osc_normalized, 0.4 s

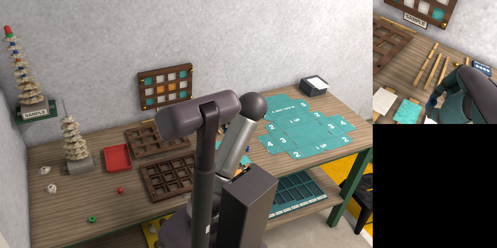R 361 -427 98, 10 29 -95, 94 -34 0, 2, tips 15 35 124, 16 59 126, 7 45 63, -10 43 56, -22 41 51. Base. Camera -425 540 1152, 57 -52 -64, -67 -74 1

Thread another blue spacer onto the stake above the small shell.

[0.308, 0.449, 0.242, 0.000, 0.000, 0.000, 1.00, 0.000, 0.000, 0.000, 0.000, 0.000, 0.000, 0.000, 0.000, 0.000, 0.000, 0.000, 0.000, 0.000, 0.000, 0.000, 0.000, 0.000, 0.000]
